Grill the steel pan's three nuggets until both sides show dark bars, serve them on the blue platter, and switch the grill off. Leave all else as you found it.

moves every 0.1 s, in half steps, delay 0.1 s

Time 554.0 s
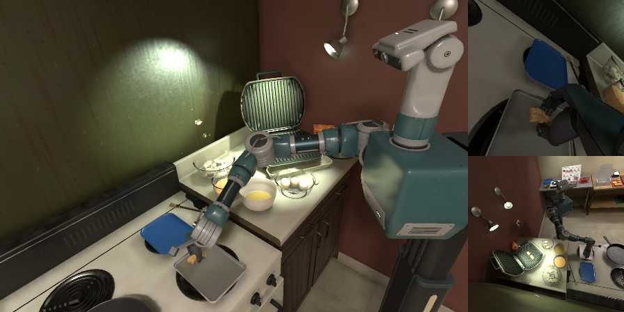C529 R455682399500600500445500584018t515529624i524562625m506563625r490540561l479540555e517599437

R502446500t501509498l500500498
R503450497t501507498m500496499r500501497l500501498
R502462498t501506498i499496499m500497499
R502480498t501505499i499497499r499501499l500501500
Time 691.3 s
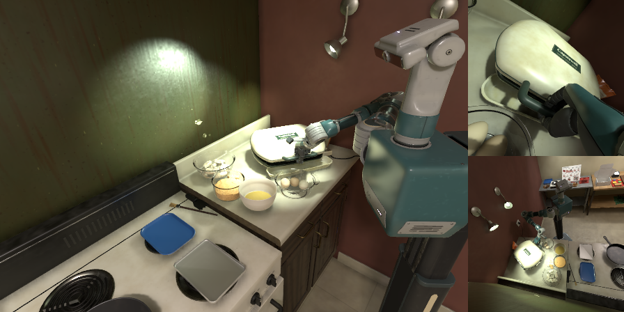C529 R568656505499600505489495599000t515546622i523550623m505544620r490543556l478542551e652590489

hold
hold
hold
hold
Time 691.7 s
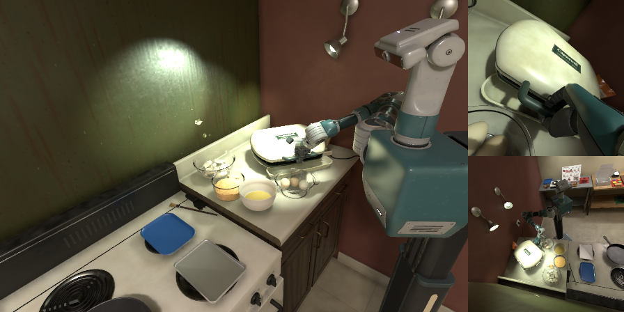C529 R568656505499600505489495599000t515546622i523550623m505544620r490543556l478542551e652590489

hold
hold
hold
hold
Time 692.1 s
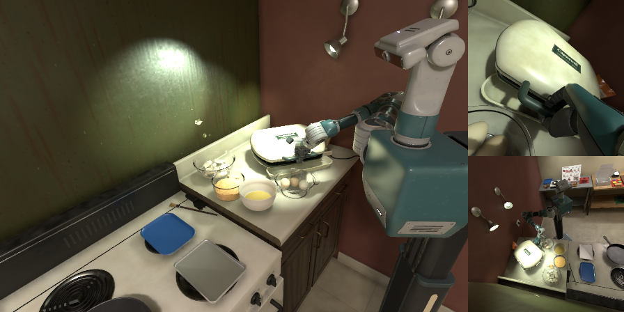C529 R568656505499600505489495599000t515546622i523550623m505544620r490543556l478542551e652590489

hold
hold
hold
hold
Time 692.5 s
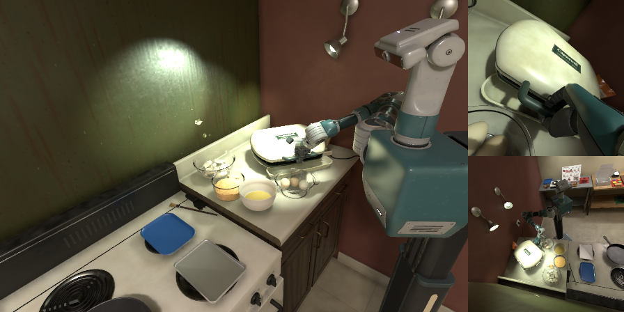C529 R568656505499600505489495599000t515546622i523550623m505544620r490543556l478542551e652590489

hold
hold
hold
hold
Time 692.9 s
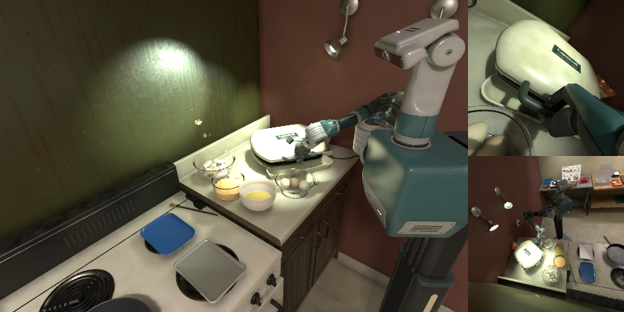C529 R568656505499600505489495599000t515546622i523550623m505544620r490543556l478542551e652590489

hold
hold
hold
hold
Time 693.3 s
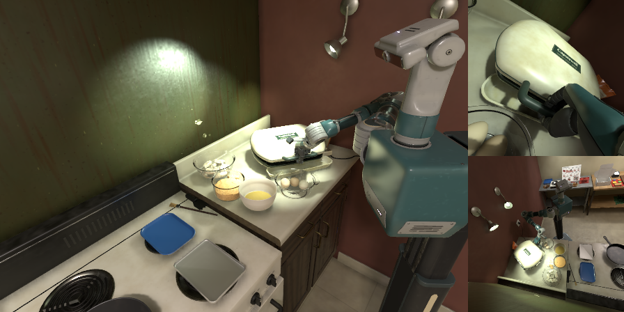C529 R568656505499600505489495599000t515546622i523550623m505544620r490543556l478542551e652590489

hold
hold
hold
hold
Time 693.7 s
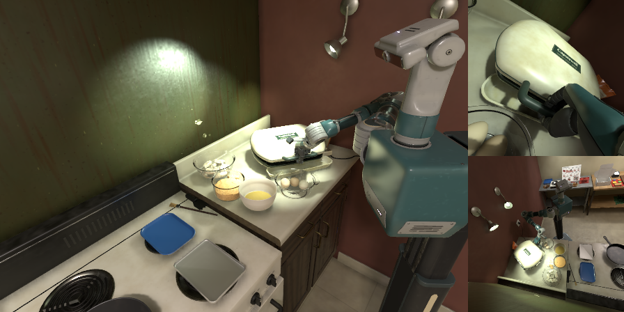C529 R568656505499600505489495599000t515546622i523550623m505544620r490543556l478542551e652590489

hold
hold
hold
hold
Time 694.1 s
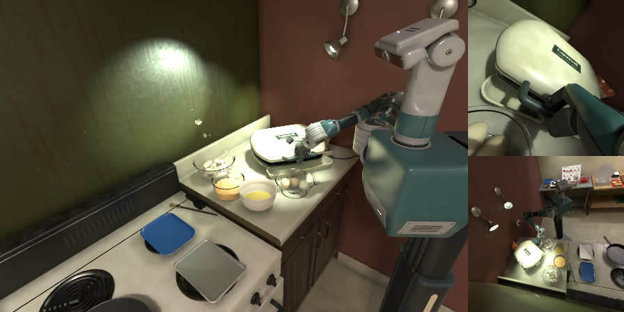C529 R568656505499600505489495599000t515546622i523550623m505544620r490543556l478542551e652590489

hold
hold
hold
hold
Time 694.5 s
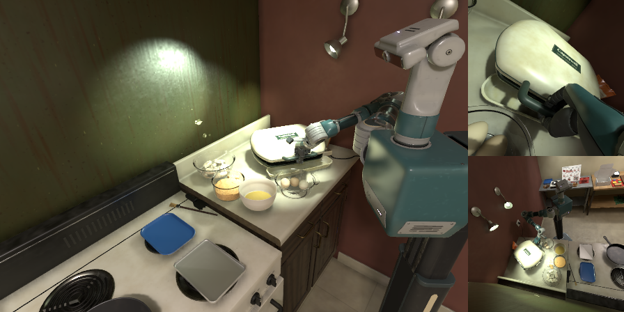C529 R568656505499600505489495599000t515546622i523550623m505544620r490543556l478542551e652590489

hold
hold
hold
hold
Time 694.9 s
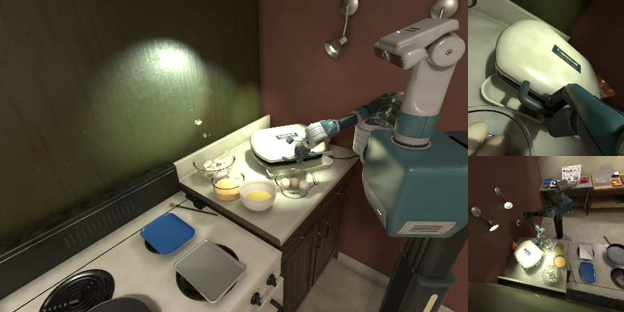C529 R568656505499600505489495599000t515546622i523550623m505544620r490543556l478542551e652590489

hold
hold
hold
hold
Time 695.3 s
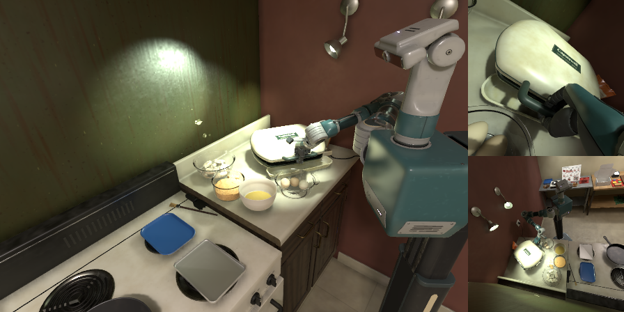C529 R568656505499600505489495599000t515546622i523550623m505544620r490543556l478542551e652590489

hold
hold
hold
hold
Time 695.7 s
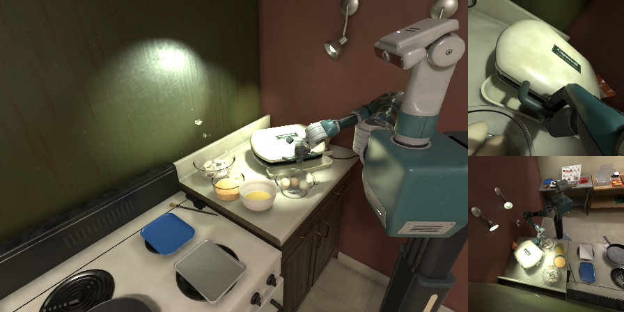C529 R568656505499600505489495599000t515546622i523550623m505544620r490543556l478542551e652590489

hold
hold
hold
hold
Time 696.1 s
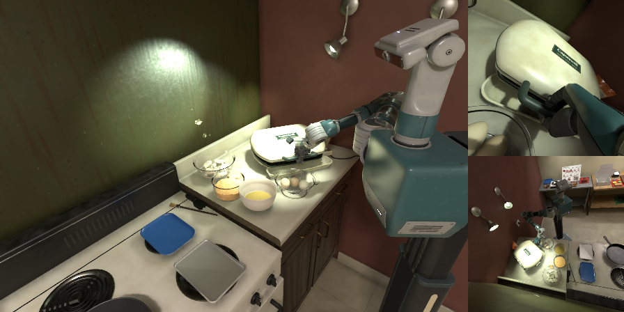C529 R568656505499600505489495599000t515546622i523550623m505544620r490543556l478542551e652590489

hold
hold
hold
hold
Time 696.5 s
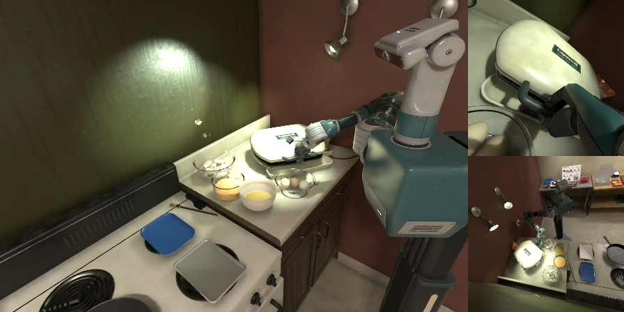C529 R568656505499600505489495599000t515546622i523550623m505544620r490543556l478542551e652590489

hold
hold
hold
hold
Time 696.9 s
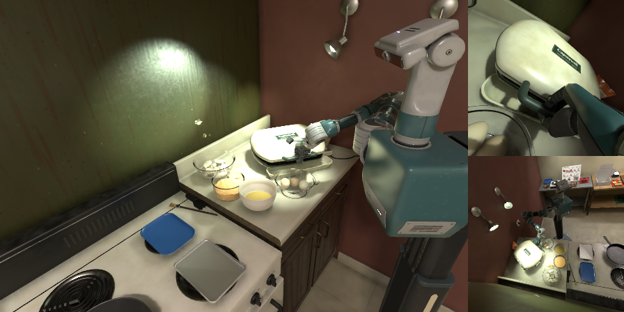C529 R568656505499600505489495599000t515546622i523550623m505544620r490543556l478542551e652590489

hold
hold
hold
hold
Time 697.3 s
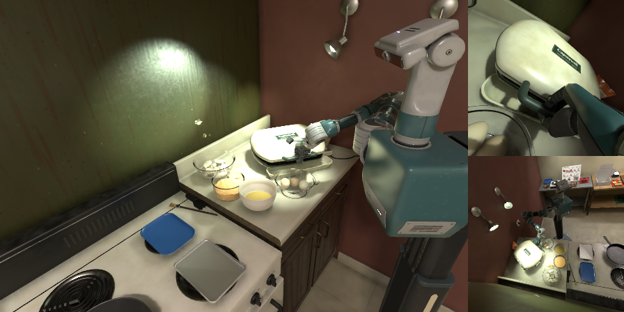C529 R568656505499600505489495599000t515546622i523550623m505544620r490543556l478542551e652590489

hold
hold
hold
hold
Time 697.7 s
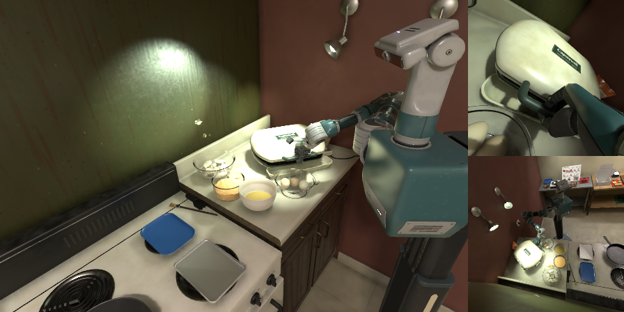C529 R568656505499600505489495599000t515546622i523550623m505544620r490543556l478542551e652590489

hold
hold
hold
hold
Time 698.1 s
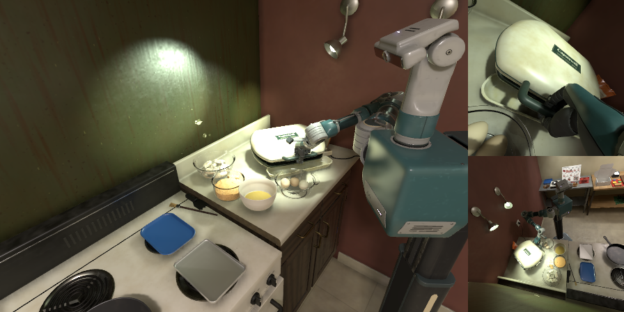C529 R568656505499600505489495599000t515546622i523550623m505544620r490543556l478542551e652590489

hold
hold
hold
hold
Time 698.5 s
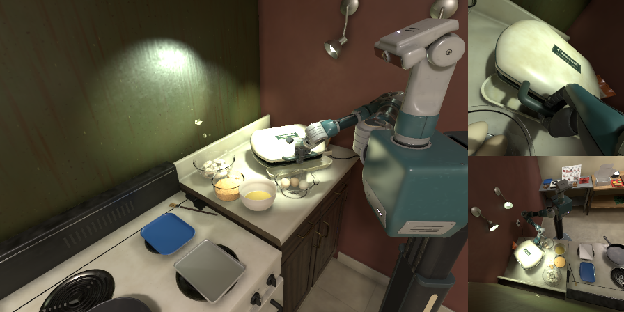C529 R568656505499600505489495599000t515546622i523550623m505544620r490543556l478542551e652590489

hold
hold
hold
hold
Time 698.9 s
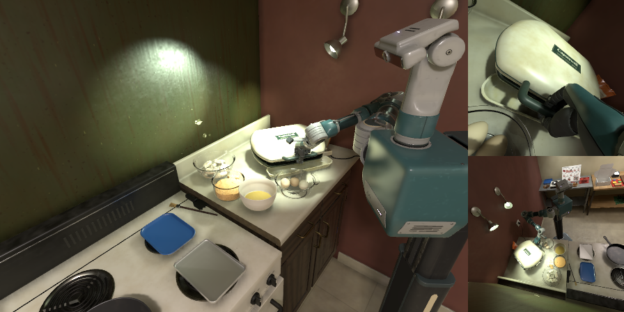C529 R568656505499600505489495599000t515546622i523550623m505544620r490543556l478542551e652590489

hold
hold
hold
hold
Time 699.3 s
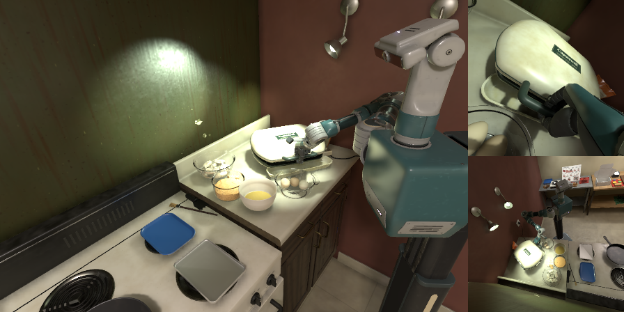C529 R568656505499600505489495599000t515546622i523550623m505544620r490543556l478542551e652590489

hold
hold
hold
hold
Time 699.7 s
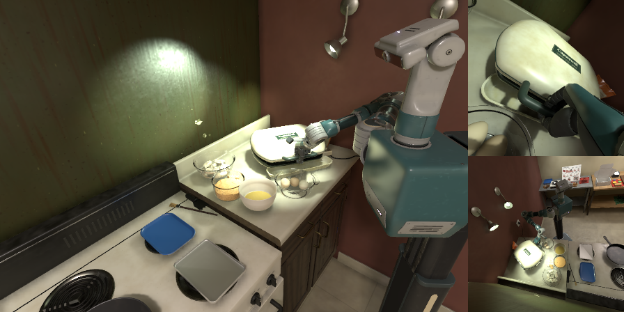C529 R568656505499600505489495599000t515546622i523550623m505544620r490543556l478542551e652590489

hold
hold
hold
hold
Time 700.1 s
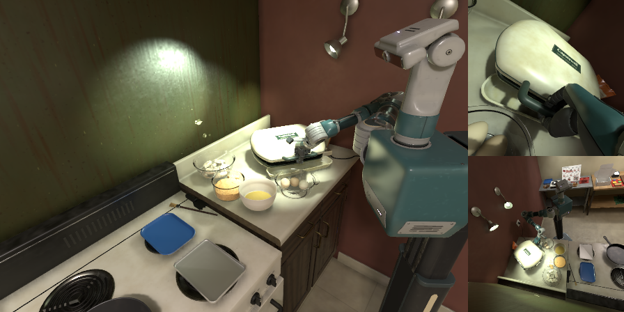C529 R568656505499600505489495599000t515546622i523550623m505544620r490543556l478542551e652590489

hold
hold
hold
hold
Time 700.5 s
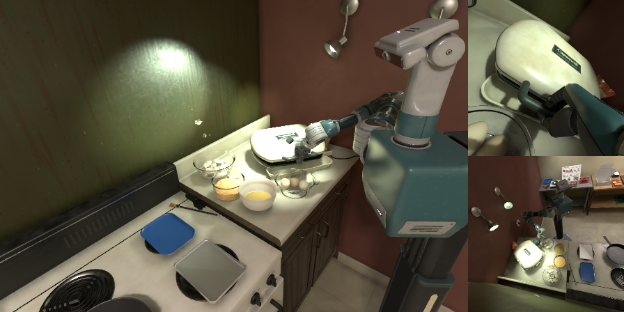C529 R568656505499600505489495599000t515546622i523550623m505544620r490543556l478542551e652590489

hold
hold
hold
hold
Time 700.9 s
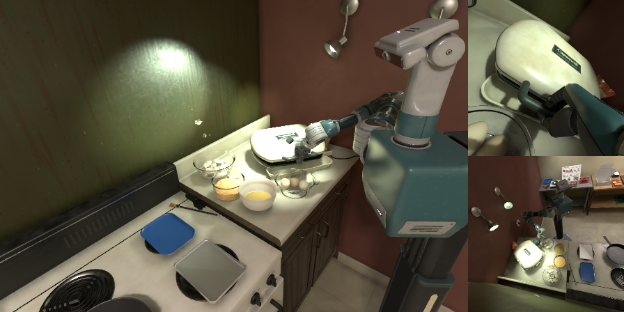C529 R568656505499600505489495599000t515546622i523550623m505544620r490543556l478542551e652590489

hold
hold
hold
hold
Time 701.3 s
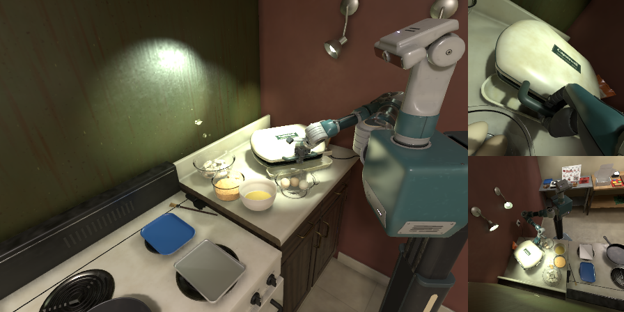C529 R568656505499600505489495599000t515546622i523550623m505544620r490543556l478542551e652590489

hold
hold
hold
hold
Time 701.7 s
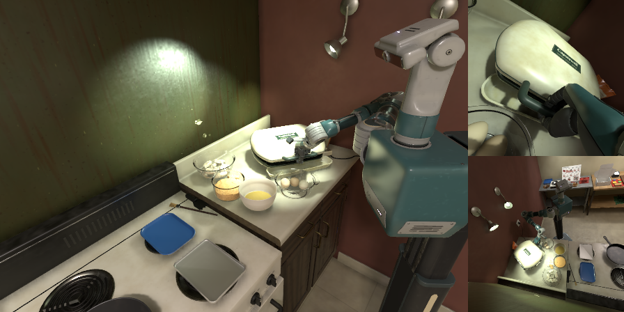C529 R568656505499600505489495599000t515546622i523550623m505544620r490543556l478542551e652590489

hold
hold
hold
hold
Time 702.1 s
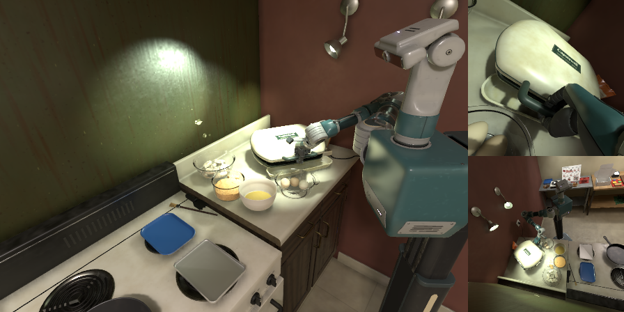C529 R568656505499600505489495599000t515546622i523550623m505544620r490543556l478542551e652590489

hold
hold
hold
hold
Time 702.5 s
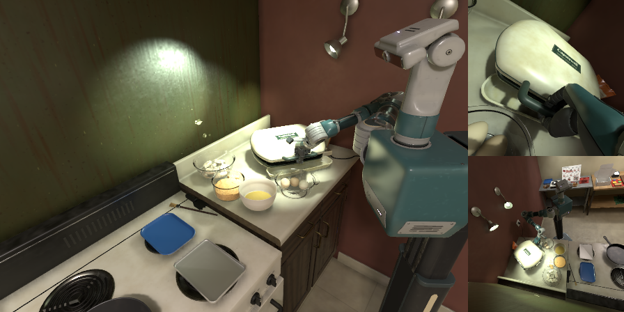C529 R568656505499600505489495599000t515546622i523550623m505544620r490543556l478542551e652590489

hold
hold
hold
hold
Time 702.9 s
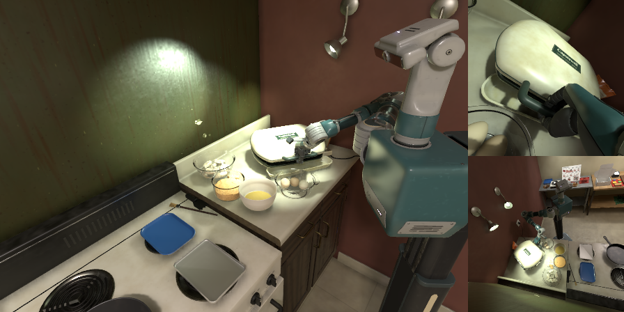C529 R568656505499600505489495599000t515546622i523550623m505544620r490543556l478542551e652590489

hold
hold
hold
hold
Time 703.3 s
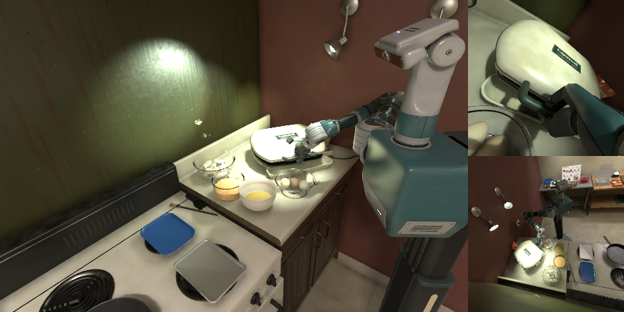C529 R568656505499600505489495599000t515546622i523550623m505544620r490543556l478542551e652590489

hold
hold
hold
hold
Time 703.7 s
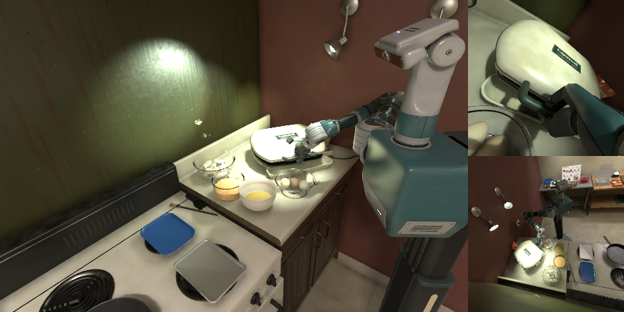C529 R568656505499600505489495599000t515546622i523550623m505544620r490543556l478542551e652590489

hold
hold
hold
hold
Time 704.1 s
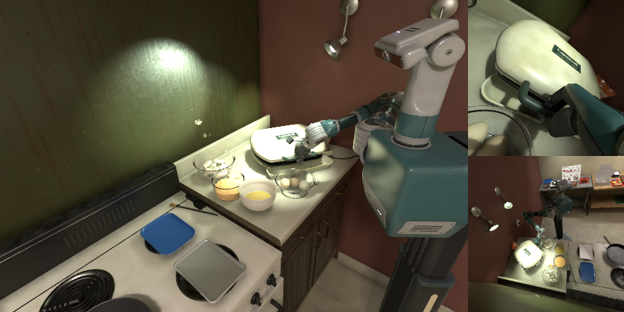C529 R568656505499600505489495599000t515546622i523550623m505544620r490543556l478542551e652590489

hold
hold
hold
hold
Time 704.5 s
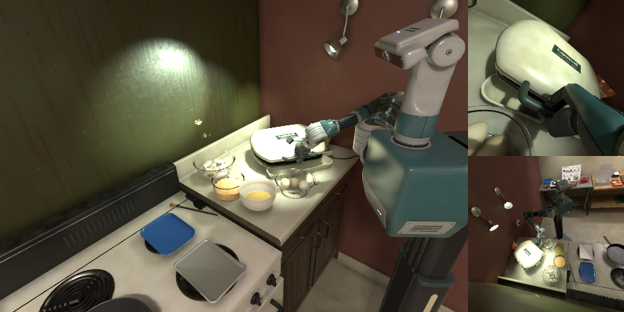C529 R568656505499600505489495599000t515546622i523550623m505544620r490543556l478542551e652590489

hold
hold
hold
hold
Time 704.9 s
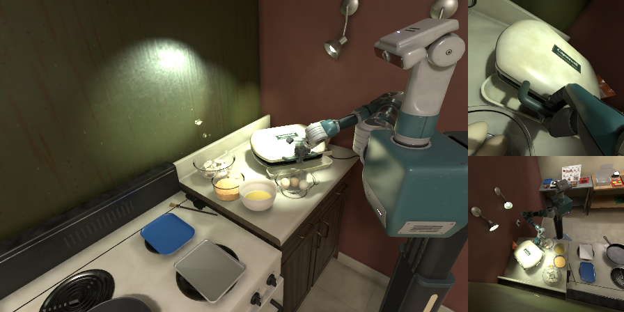C529 R568656505499600505489495599000t515546622i523550623m505544620r490543556l478542551e652590489

hold
hold
hold
hold
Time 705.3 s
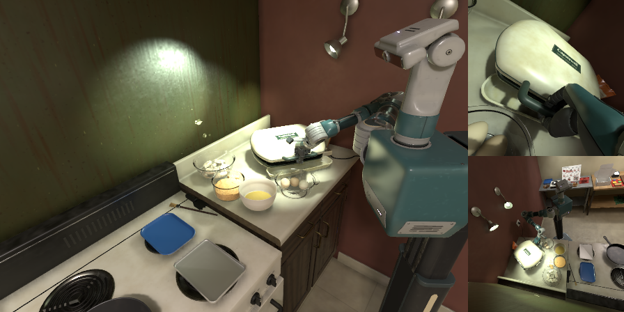C529 R568656505499600505489495599000t515546622i523550623m505544620r490543556l478542551e652590489

hold
hold
hold
hold
